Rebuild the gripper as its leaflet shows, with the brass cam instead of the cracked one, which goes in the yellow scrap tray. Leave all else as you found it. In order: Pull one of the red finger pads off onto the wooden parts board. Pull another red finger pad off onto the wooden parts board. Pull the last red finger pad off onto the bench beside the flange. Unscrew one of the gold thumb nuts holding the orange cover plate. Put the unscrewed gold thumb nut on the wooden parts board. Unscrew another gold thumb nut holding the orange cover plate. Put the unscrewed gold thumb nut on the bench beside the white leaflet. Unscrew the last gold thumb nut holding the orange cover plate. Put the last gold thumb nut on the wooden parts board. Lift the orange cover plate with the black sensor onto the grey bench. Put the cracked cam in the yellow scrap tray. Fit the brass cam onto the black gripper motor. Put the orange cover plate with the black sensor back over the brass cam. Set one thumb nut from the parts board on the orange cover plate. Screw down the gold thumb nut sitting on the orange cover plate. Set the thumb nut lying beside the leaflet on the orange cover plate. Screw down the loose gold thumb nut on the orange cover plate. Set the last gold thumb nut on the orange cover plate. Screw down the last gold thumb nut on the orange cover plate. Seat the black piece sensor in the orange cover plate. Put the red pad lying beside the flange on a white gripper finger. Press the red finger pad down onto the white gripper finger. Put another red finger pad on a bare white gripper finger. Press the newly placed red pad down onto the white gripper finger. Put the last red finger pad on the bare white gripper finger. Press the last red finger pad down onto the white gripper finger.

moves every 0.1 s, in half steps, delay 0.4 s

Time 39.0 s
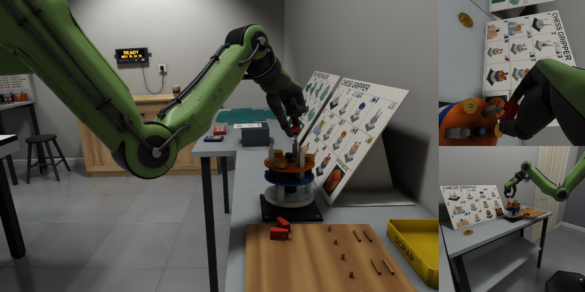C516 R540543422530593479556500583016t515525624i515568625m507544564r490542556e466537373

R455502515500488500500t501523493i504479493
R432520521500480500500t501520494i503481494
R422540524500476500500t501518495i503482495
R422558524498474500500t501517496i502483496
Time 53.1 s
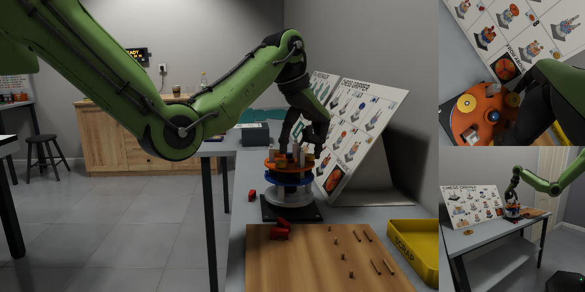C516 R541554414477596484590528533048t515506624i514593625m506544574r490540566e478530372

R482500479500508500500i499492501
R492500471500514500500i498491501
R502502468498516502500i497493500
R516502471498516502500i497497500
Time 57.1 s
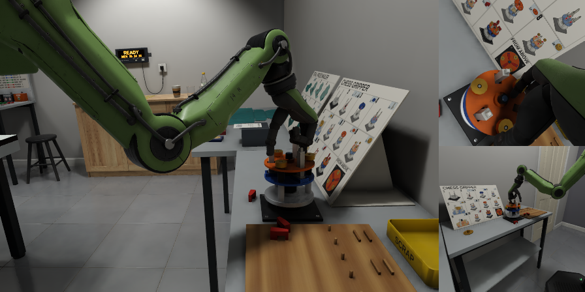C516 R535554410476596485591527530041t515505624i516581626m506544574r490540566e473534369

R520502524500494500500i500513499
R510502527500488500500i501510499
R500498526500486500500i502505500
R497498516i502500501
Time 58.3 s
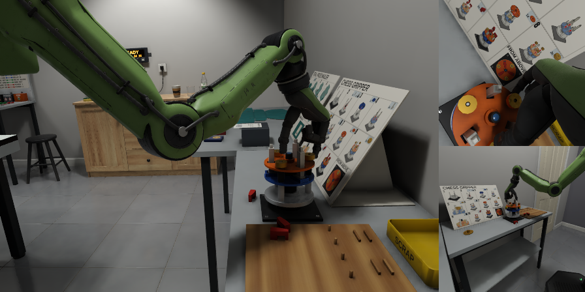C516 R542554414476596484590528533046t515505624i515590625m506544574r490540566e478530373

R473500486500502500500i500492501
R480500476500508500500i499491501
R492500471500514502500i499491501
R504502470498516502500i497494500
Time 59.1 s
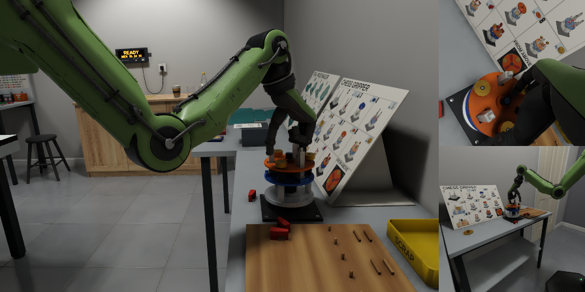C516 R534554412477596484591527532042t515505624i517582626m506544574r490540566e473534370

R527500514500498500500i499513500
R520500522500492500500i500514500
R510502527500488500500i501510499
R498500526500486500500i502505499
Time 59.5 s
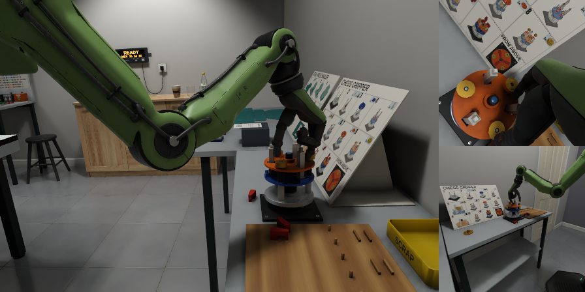C516 R538554409476596486593527525039t515506624i514577625m506544574r490540566e475532368

R487498519500486500500i502499500
R479498512500488500500i501496501
R476500504500492500500i501495501
R472500496500496500500i500494501
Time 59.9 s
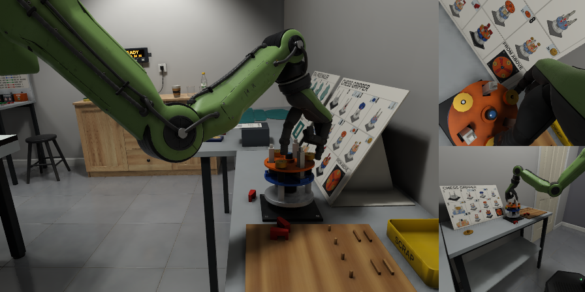C516 R542554413476596484591528530047t515506624i513593625m506544574r490540566e478530371

R475500484500502500500i500493500
R482500477500508500500
R494500471500514500500i499492500
R504502470498516502500i497494500
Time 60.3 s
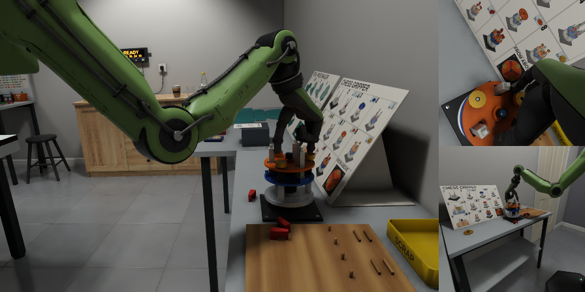C516 R538554415478596483589527537048t515505624i515593625m506544574r490540566e476531373

R518502473498516502500i497498500
R528502480500516500500i496503500
R533502490500512500500i497508500
R532502502i497511500
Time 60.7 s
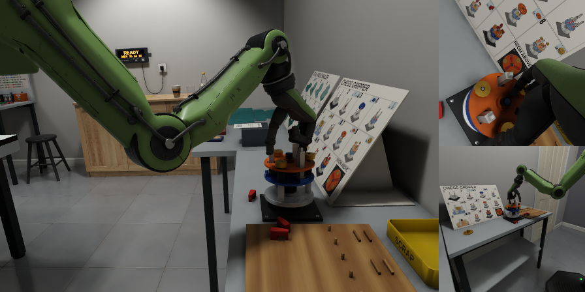C516 R534554412477596484591527533043t515505624i518583625m506544574r490540566e473534370

R527502514500498500500i498513500
R520502522500492500500i500513500
R510500527500488500500i501509499
R498498526500486500500i502504500
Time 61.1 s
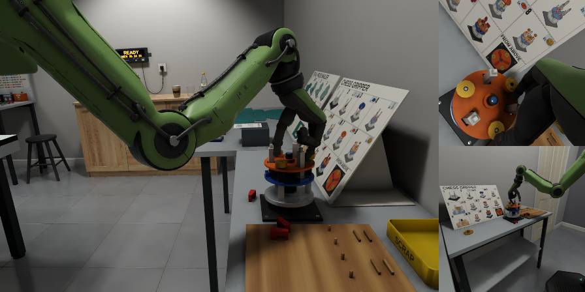C516 R539554408475596486593527525040t515506624i514578625m506544574r490540566e476532368

R487498519500486500500i502498500
R479500510500488500500i502495500
R476502502500492500500i501495500
R472502496500496500500i500494500
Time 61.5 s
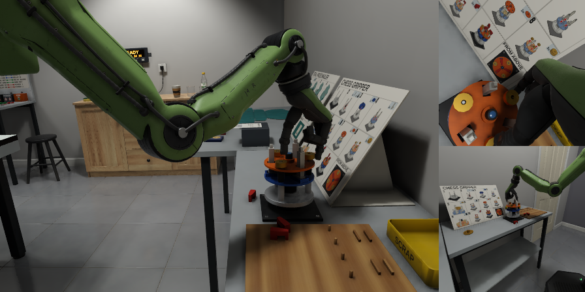C516 R542554413476596484591528530047t515506624i513593625m506544574r490540566e478530372

R475500486500502500500
R482500477500508500500i499492501
R492500471500514500500i499492501
R504500468500516500500
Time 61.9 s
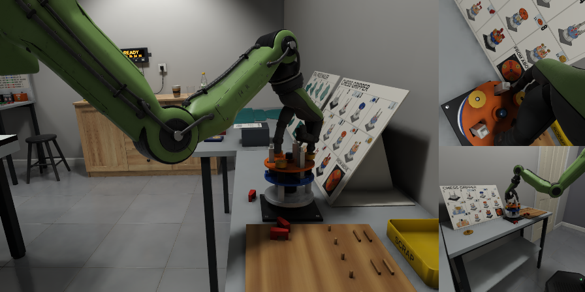C516 R538554415478596483589527537048t515505624i516593625m506544574r490540566e476531373

R518500475500516500500i498501500
R527502486500516502500i498505500
R530502496i498508500
R532500506500504500500i499511499
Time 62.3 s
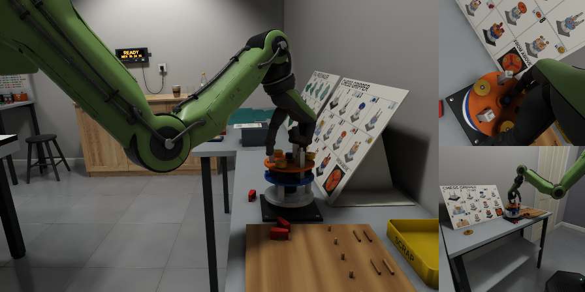C516 R534554411477596484591527533042t515505624i516582626m506544574r490540566e473534370

R527500516500498500500i500511499
R518500521500492500500i501508499
R506500525500488500500
R496498522500486498500i501501500
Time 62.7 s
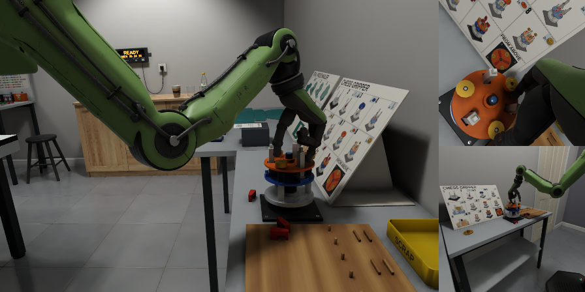C516 R539554408475596486593528525042t515506624i513582626m506544574r490540566e476532368

R487498517500486498500i501497500
R481500513500488500500i501496501
R473500508500490500500
R468500504500490500500i500495501
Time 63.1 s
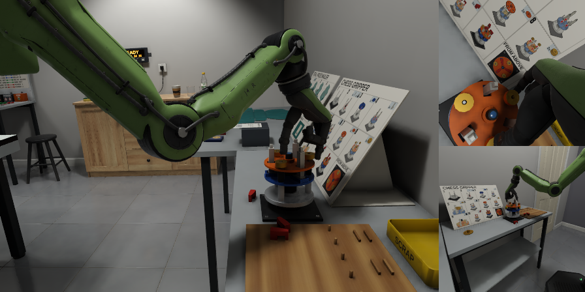C516 R542554413476596484591528530047t515505624i514592625m506544574r490540566e478530372

R478500498
R492500499
Ri500500499
Ri500501500
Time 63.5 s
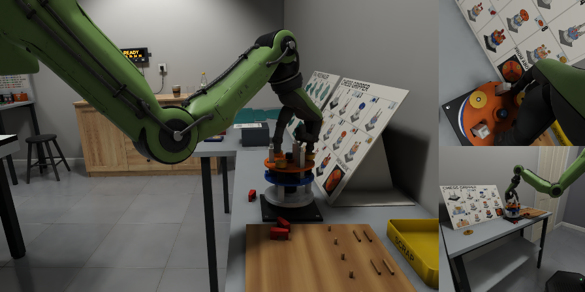C516 R537554415478596483588527539046t515505624i515591625m506544574r490540566e476531373

R500498502t500504500i500498500
R500486502t500512500i500489500
R502476500t500512500
R510478499502504494500t500511500i500489500
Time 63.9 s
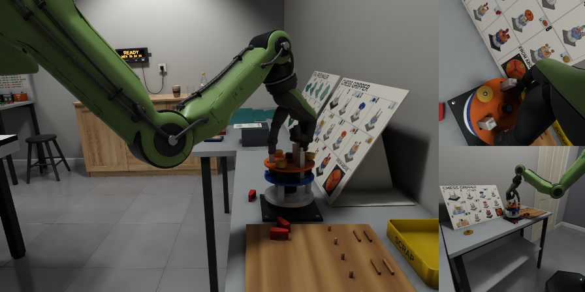C516 R536554415478596482588527540045t515505624i515587625m506544574r490540566e474533373

R516490499507506490500t500509500i500495500
R516498497509508489500t500501500i500495500
R516500497509508489500t500502500i500496500
R518500497509508489500
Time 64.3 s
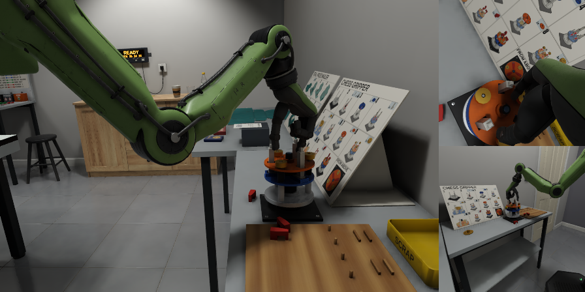C516 R536551415479596482588527540029t515516624i515578625m506544574r490540566e475532374

R520502500509508489500t501513497i501487497m500500498r500500498
R518502499509508489500t500503499i500496499m501500500r500501500
R518502497509506489500t501513497i502486497m500500498r500500498
R518502497509506489500t499495502i499506502m500500501r500500501
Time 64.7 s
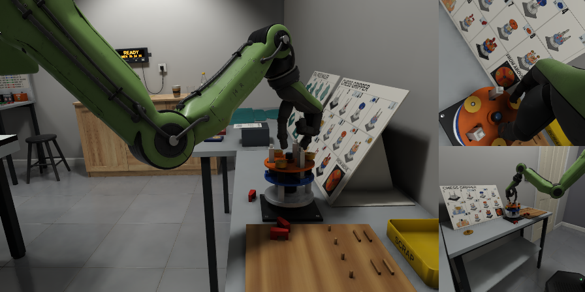C516 R540550415486598489592517536022t515520624i515572626m506544574r490540566e474533371

R518502497509506489500
R514508499509506491500t499493502
R510514499506504494500m500500501
R504518500
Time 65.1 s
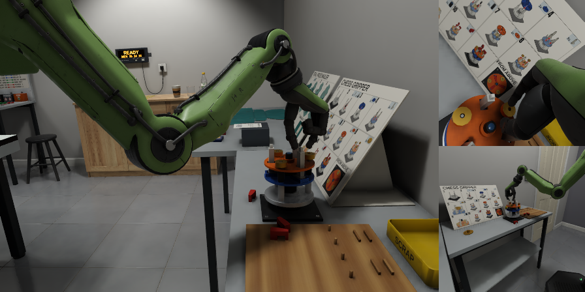C516 R545551415495600497595506531007t516531623i517561624m506543573r490540565e473534367

R500518500
R500516500
R500512500
R500508500
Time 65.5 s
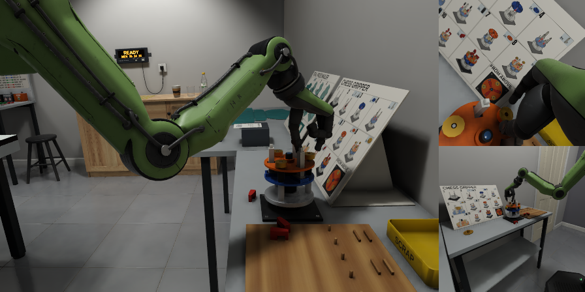C516 R547553415499600501596500528018t515524625i515570626m506543574r490540566e472535365

hold
hold
hold
Rt500506500i500493500
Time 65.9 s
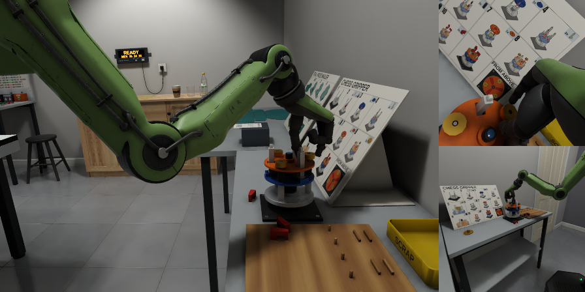C516 R547556415499600502596501529018t515524625i515570626m506543574r490540566e471536365

hold
Rt500506500i500493500
Rt500505500i500492500
Rt501504499i501494498
Rt501508498i502490497m500500497r500500498
Rt501513496i502487495r500500497
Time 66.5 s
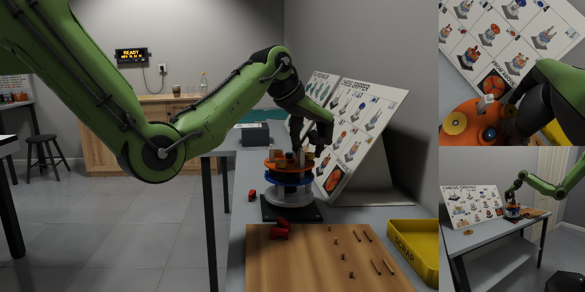C516 R547556415499600502596500529012t515527625i515566626m506543574r490540566e471536365

Ri502488496m500500497
Rt501514496i502487496m500500497r500500497
Rt501513496m500500497r500500497
R500496500m500500497
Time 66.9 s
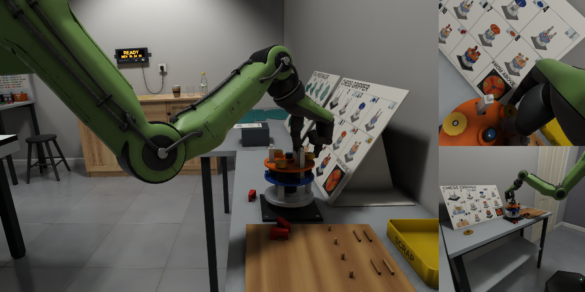C516 R547556415499600502596500529010t515528625i516563626m506544573r490540565e471536365

R500490500m500500497r500500497
R500486500
R500486500t501513497m500500497r500501497
R498486500
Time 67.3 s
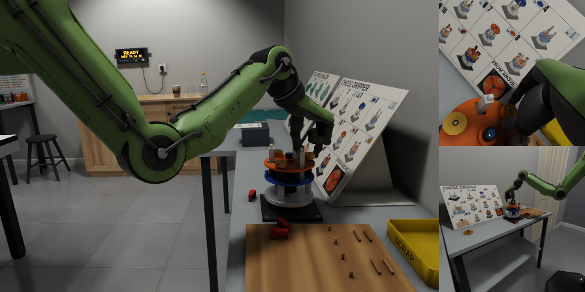C516 R547556415499600502596500529009t515529624i516563626m506544570r490540561e471536365

R498482500m500500497r500501498
R500482500
R500490500500500500500
Rm500501499r500502499
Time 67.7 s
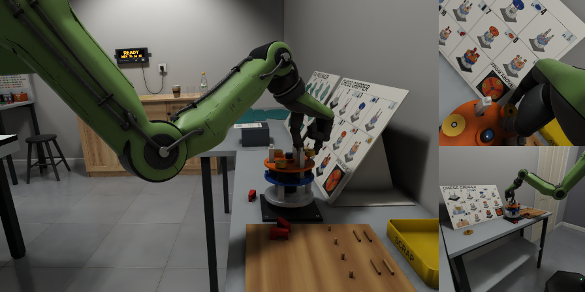C516 R547554415499600501596500528009t515529624i516563626m507544567r490541558e472535365

hold
hold
R499472490500502498500
R496448478498508498500
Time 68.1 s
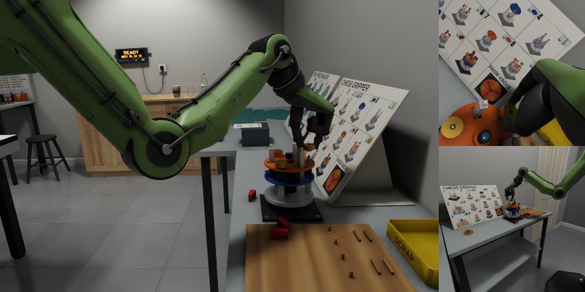C516 R547551415499600501596500528009t515529625i516563626m507544563r490543556e473535366

R492460453500518500500
R487494433502530502500
R484522417502534502500
R483536410500536502500
R483542408500536502500
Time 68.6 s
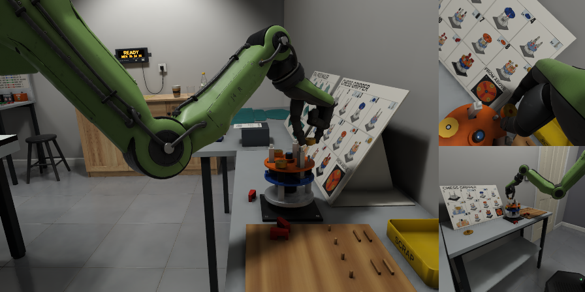C516 R547545413500600501597499526010t515529625i516563626m507545563r490543556e474534365

R483544410500536500500
R484554419500532500500
R487564431500526502500
R492580451498508500500
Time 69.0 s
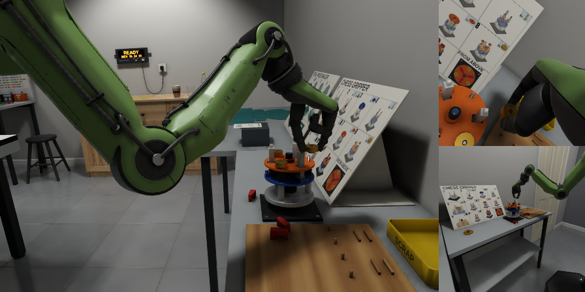C516 R543549394499600503600501500010t515529625i516563626m507545563r490543556e471537346

R494592469496490498500
R495590484496484498500
R498576496498484500500
R500556500500488500500
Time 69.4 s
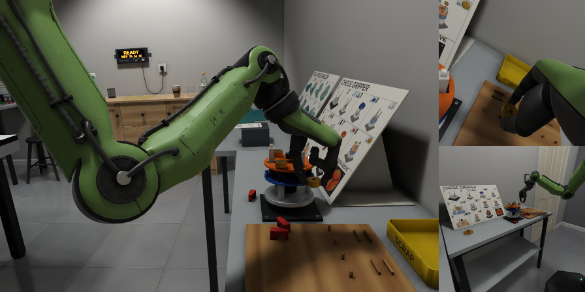C516 R540559380499600503598501480010t515529625i516563626m507545563r490543556e466537335

R500536500500492500500
R498522500
R498512500
R500506502500498498500
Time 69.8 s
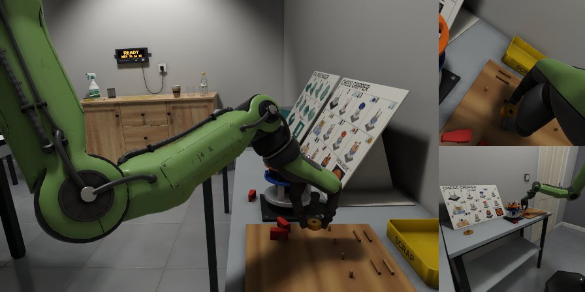C516 R539578375500600501599500489010t515529625i516563626m507545563r490543556e459539330

hold
hold
R500500500
Rt501510497i501490497
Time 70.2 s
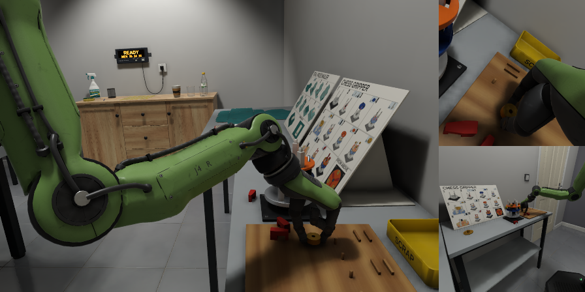C516 R539584375500600501600501492010t515529625i516563626m507545563r490543556e457540330

Rt500503499i500497499
Rt500499500i500501500
Rt500498500i500502500
Rt500497500i500503500
Rt500496500i500504500
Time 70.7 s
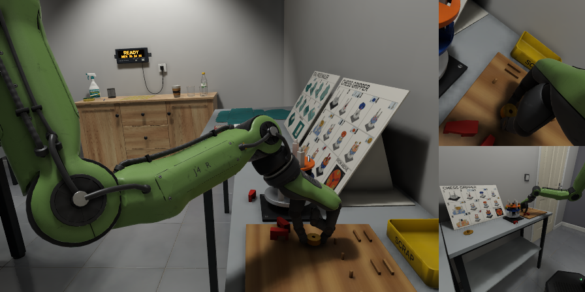C516 R539584376500600502600500493011t515528624i515563626m507545563r490543556e457540329

Rt500496500i500507500m500498503r500498504
Rt500498500m500498507r500497506
Rm500498508r500498507
Ri499500500m500500506r500499506
R500498502m500501505r500500504
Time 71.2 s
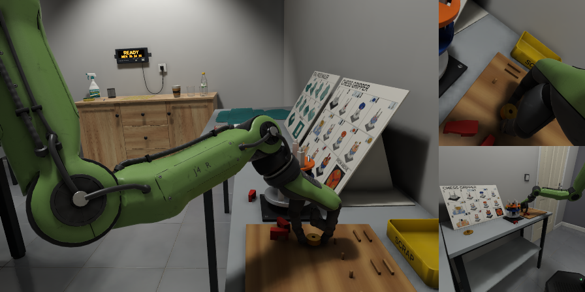C516 R539584375500600501600500493015t515525625i515566626m507545563r490543556e457540329

R500488502500504500500i500499500r500500503
R500474500500506500500
R500460500500508500500
R500450500500510500500
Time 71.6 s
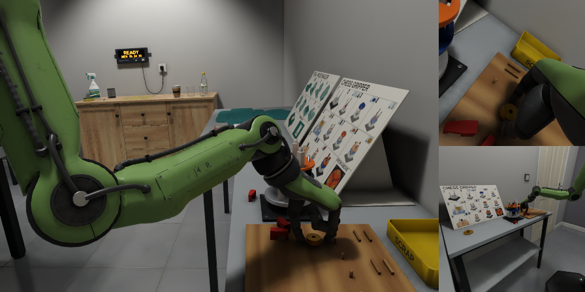C516 R539584375500600501600500493019t515523625i515571626m507543572r490541564e457540329

R500428500500514500500
R500410502500518500500
R499398510502520502500
R496402520502516504500
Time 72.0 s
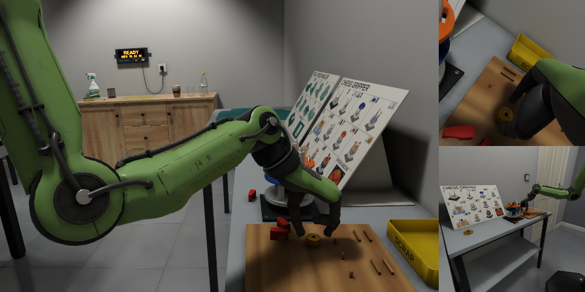C516 R539579376500600502599500490019t515523625i515571626m507543574r490541566e458539329

R494420532500500502500
R493442542498484500500
R492460550496472500500
R492468556496466500500
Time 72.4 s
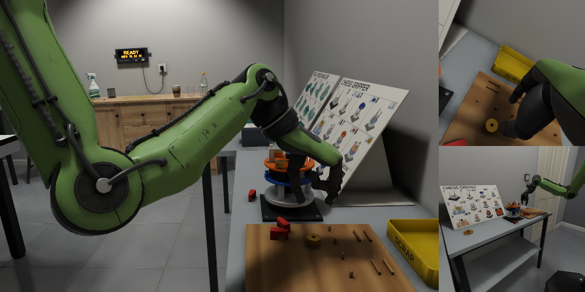C516 R539561376501600503597500477019t515523625i515571626m507543574r490541566e465537331

R489476559496464500500
R489480563498464498500
R489482567498464498500
R489482567498464500500
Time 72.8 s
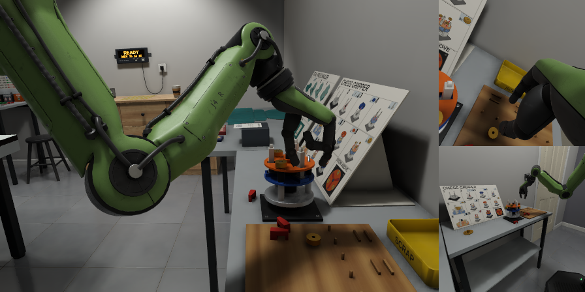C516 R538548384500600502599501486019t515523625i515571626m507543574r490541566e470536340

R489482567498466500500
R489482567498466498500
R487484567496464498500
R487486565494464498500
